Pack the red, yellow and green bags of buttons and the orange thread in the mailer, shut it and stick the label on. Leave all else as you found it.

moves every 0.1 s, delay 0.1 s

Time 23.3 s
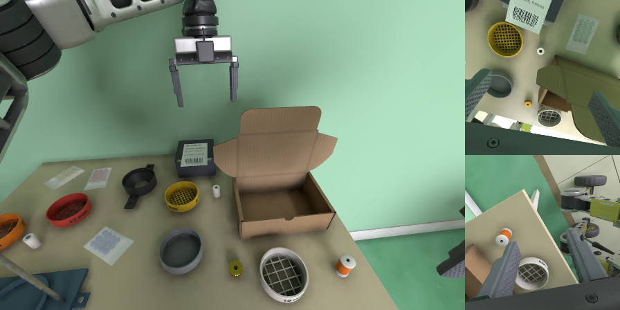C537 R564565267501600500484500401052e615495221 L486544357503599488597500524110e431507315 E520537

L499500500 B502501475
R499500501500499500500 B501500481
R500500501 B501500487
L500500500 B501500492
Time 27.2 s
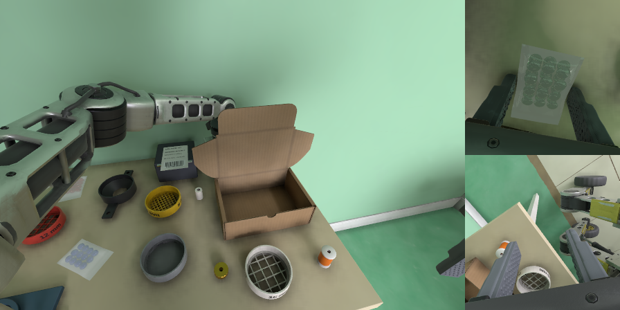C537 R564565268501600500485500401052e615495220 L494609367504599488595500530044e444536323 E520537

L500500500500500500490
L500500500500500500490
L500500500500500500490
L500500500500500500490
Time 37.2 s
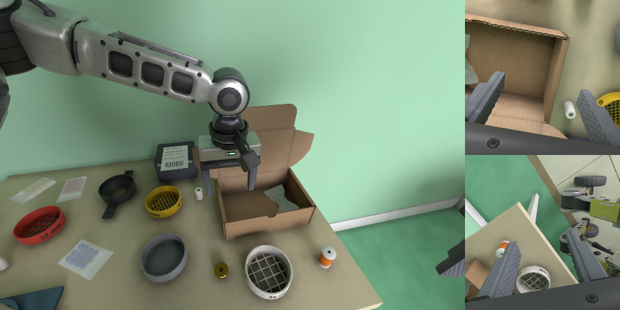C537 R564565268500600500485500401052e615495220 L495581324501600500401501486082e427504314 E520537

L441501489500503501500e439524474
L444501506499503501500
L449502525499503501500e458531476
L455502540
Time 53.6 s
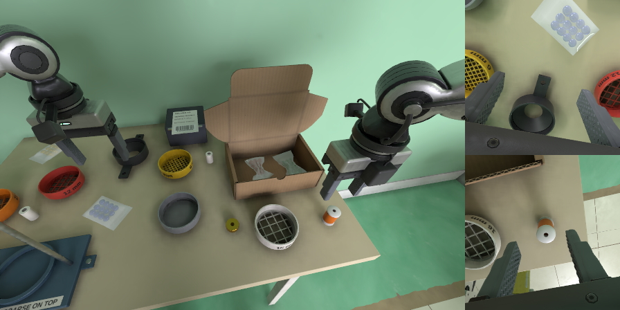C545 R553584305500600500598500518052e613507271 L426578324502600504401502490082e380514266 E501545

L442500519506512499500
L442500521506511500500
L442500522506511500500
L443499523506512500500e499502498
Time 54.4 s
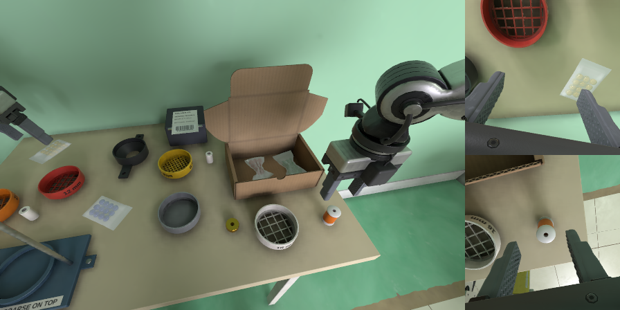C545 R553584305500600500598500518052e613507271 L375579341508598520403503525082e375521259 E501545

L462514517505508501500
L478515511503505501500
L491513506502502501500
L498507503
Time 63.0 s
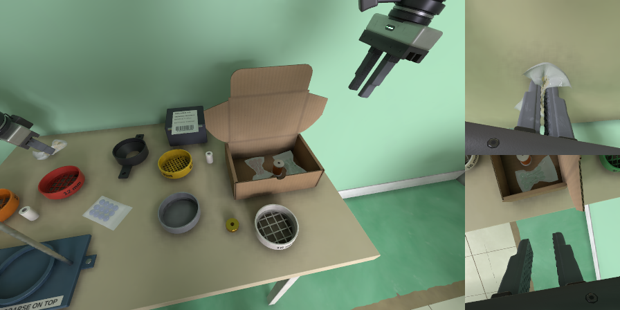C545 R567552348478597495482501598024e603511284 L360605357513593533407500536006e384535277 E501545

Re500500500 L501465499e494479491
L505451497e491473487
L517449492500498500500e486473477
L530456486499496500500
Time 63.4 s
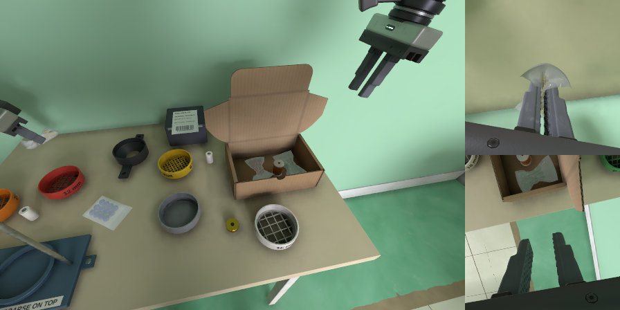C545 R567552348478597495482501598024e603511284 L361591357513593533407500536006e381528273 E501545

L541471480498495500500
L549484476498495500500
R500500500 L554493474499495499500
L556497473499494499500
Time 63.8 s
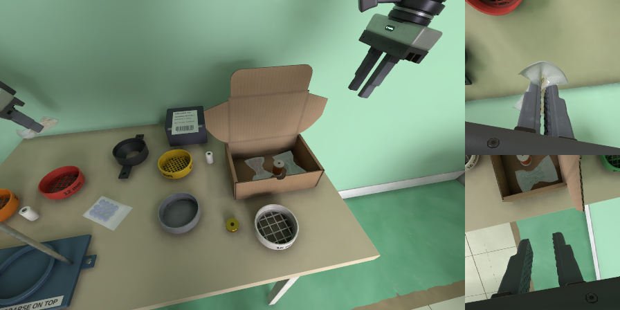C545 R567552348478597495482501598024e603512284 L377577349510594533404500529006e375522259 E501545

L557499473498494499500
L557500473498494500500e498498492
L557500472498494500500
L557500472498494499500
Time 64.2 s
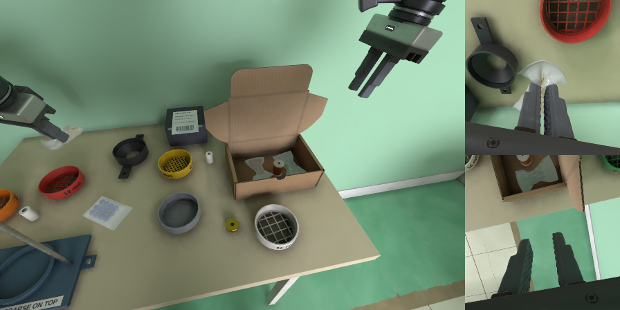C545 R567552348478597495482501598024e603511283 L402576337507594532402500520006e372523252 E501545

L557500473498494499500
L557500474498494499500
L558500478498494499500e514479528
L560500484499494500500
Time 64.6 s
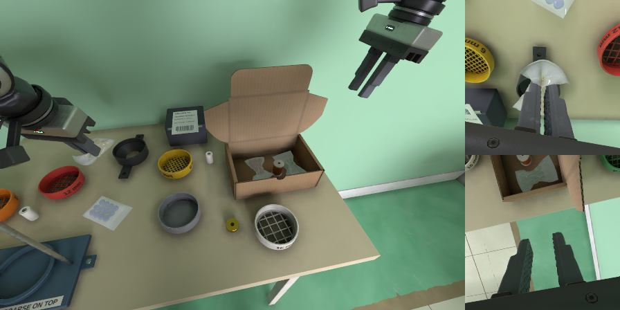C545 R567552348478597495482501598024e603511284 L426576325504595531401501511006e374520256 E501545

L561500493499493500500
L561500501499493499500
L561500508499494499500e550478551
L561499512499494500500e556481547
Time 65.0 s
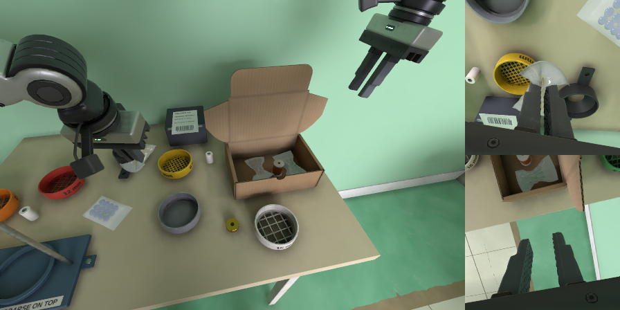C545 R567552348478597495482501598024e603511283 L452576321501596530400500502006e388509276 E501545

L561499513499494500500e559487541
L561499513499494499500e560493534
L561499514500494499500e560497528
L560499514500494500500e561501522
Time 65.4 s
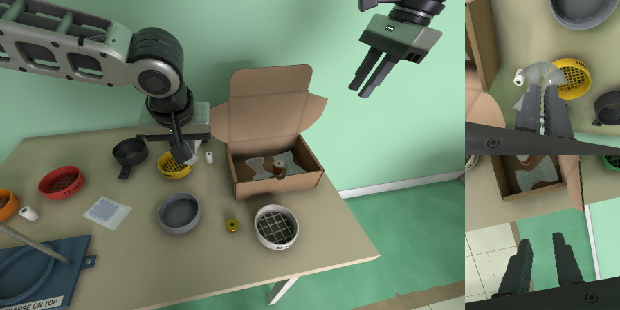C545 R567552348478597495482501598024e603511283 L479576327498596528400500492006e413503294 E501545

Re499497499 L556499512500494500500e557503516
L549499511500495500500e550505510
L536499508500496499500e536506506
L522500505e521503502
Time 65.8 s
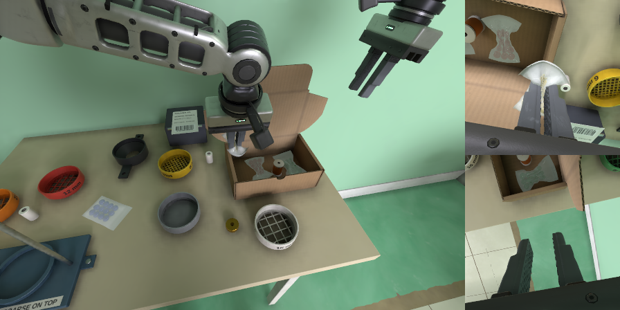C545 R567552348478597495482501598024e603510283 L503575332495596527401499484006e438503302 E501545

L509500503
L502500501500500500500
hold
hold
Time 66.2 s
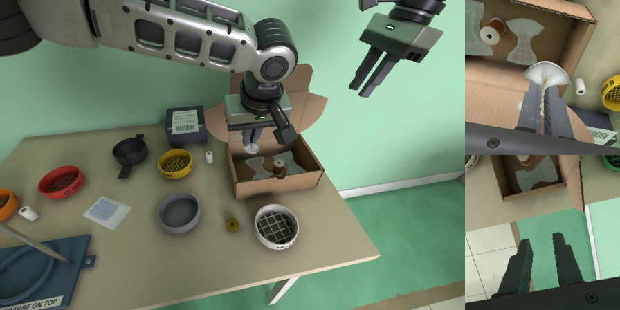C545 R567552348478597495482501598024e603510283 L509575333495596527402500482006e444504302 E501545

hold
hold
hold
hold
hold
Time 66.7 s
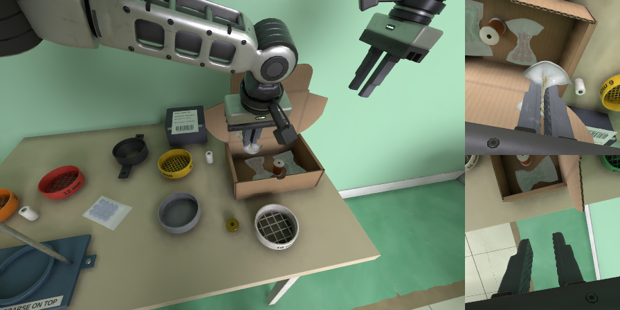C545 R567552348478597495482501598024e603510283 L509575333495596527402500482006e444504302 E501545

hold
hold
hold
hold
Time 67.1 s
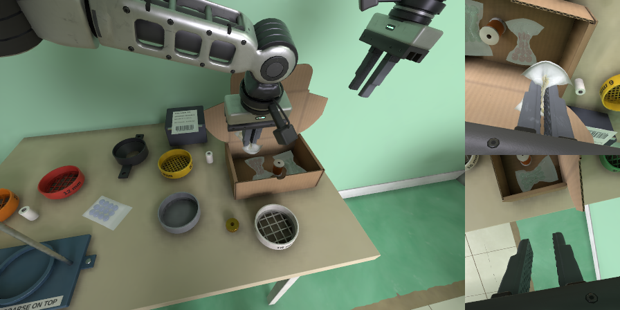C545 R567552348478597495482501598024e603510283 L509575333495596527402500482006e444504302 E501545

hold
hold
hold
hold
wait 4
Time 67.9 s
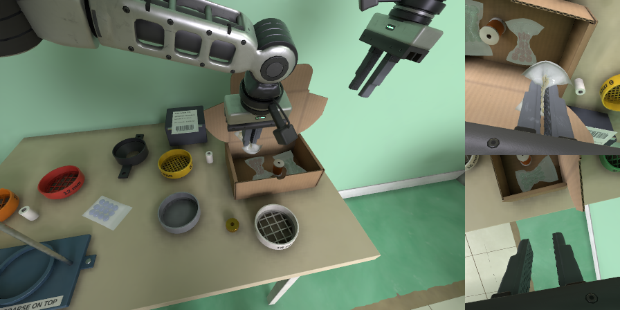C545 R567552348478597495482501598024e603510283 L509575333495596527402500482006e444504302 E501545

hold
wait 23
L500501501
L499508503
L499519505
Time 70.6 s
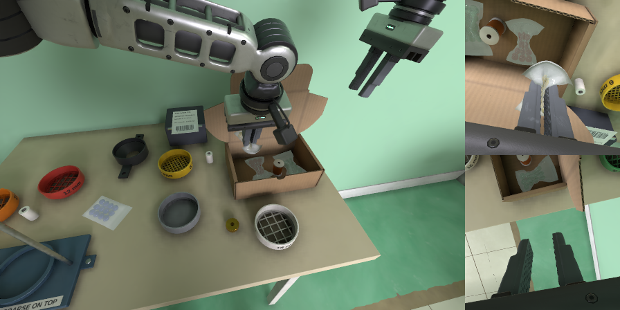C545 R567552348478597495482501598024e603510283 L509575333495596527402500482006e444504302 E501545

L499531505
L499541504501500500500
L499544502e507522506
L500543501e507519504
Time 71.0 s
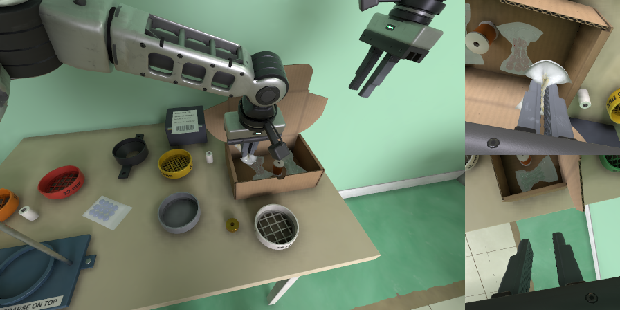C545 R567552348478597495482501598024e603510283 L508588335494596527402500482006e445511305 E501545

L500534500
L500524499
L500512500
L500504500500500500527
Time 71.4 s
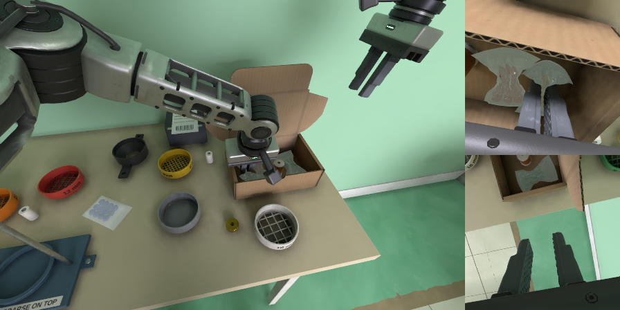C545 R567552348478597495482501598024e603510283 L508603335494596527402500482006e448519306 E501545

hold
hold
hold
hold
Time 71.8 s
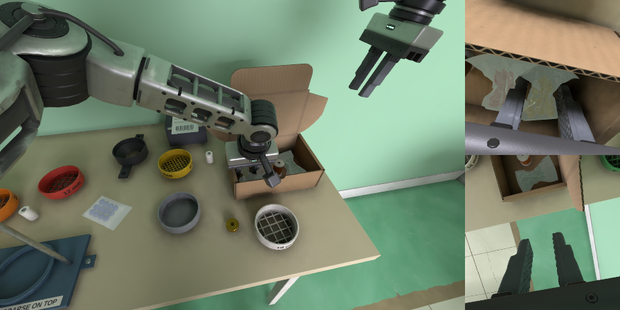C545 R567551348478597495482501598024e603510283 L508604335494596527402500482033e448520306 E501545

hold
hold
R495500507 L500491500
R490500516 L500479500
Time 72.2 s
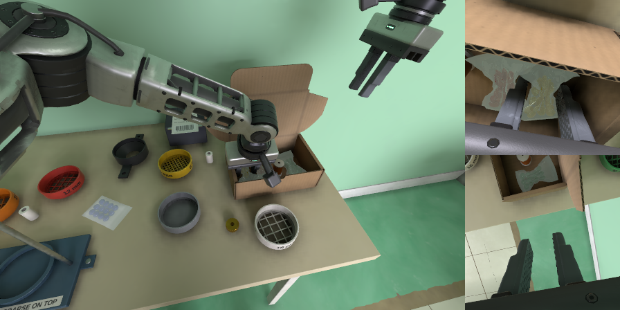C545 R567551348478597495482501598024e603510283 L508604335494596527402500482033e448520306 E501545

R484501526500501500500 L500464501
R481503530 L500452501e492473494
R483507523 L499443502e491469492
R489508513 L498441503500500500491e492471491
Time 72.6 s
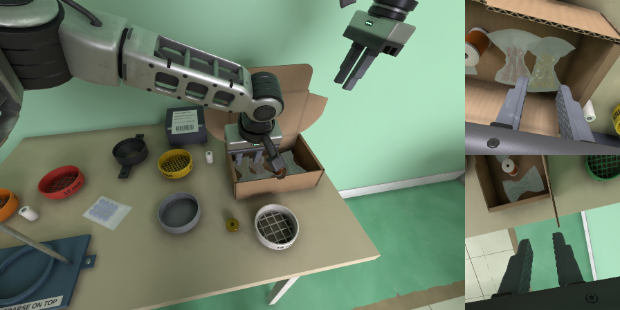C545 R561552357478597495483501599024e592511292 L509590336495596527402500482033e446512305 E501545

R496505506 L498441505e494475491
L497443507499502500500e494478491
L497449506498511499500e491483492
L499458505497521498500
